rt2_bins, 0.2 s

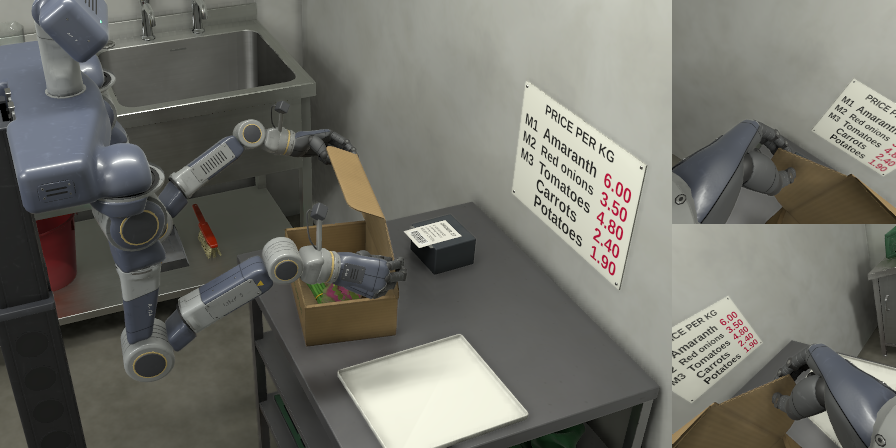R 562 -235 238, 78 46 -42, 52 -86 2, 10, tips 15 33 125, 24 57 126, 6 59 126, -10 40 66, -22 39 60. L 641 174 237, 55 -72 -41, -80 -60 -2, 16, tips 16 -34 124, 24 -66 126, 6 -64 125, -10 -40 66, -21 -39 59. Base. Camera -73 -1483 1247, 32 77 -55, 92 -38 0

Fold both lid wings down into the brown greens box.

0 123 130 127 128 128 124 255 128 128 127 128 127 128 128 129 127 128 128 128 128 128 128 122 128 128 128 128 132 223 127 126 128 128 128 128 128 128 128 128 128 128 128 128 128 128 128 128
